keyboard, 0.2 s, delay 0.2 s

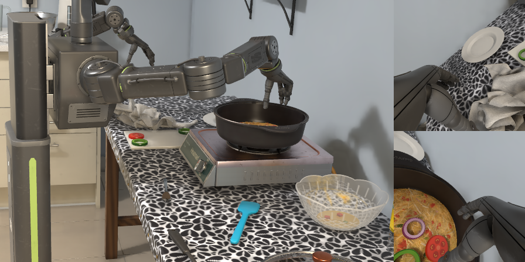R 258 451 1825, 0 100 0, 70 0 72, 76, tips 13 -5 104, 20 83 106, 5 84 105, -9 34 55, -18 33 49. L -194 456 2361, 0 100 0, -93 0 -37, 81, tips 13 10 103, 18 -89 104, 3 -90 105, -11 -90 102, -24 -88 86. Base. Camera 682, 1 29 96, 100 -5 0

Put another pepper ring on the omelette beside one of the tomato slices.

R> a28 r1 w39 q3
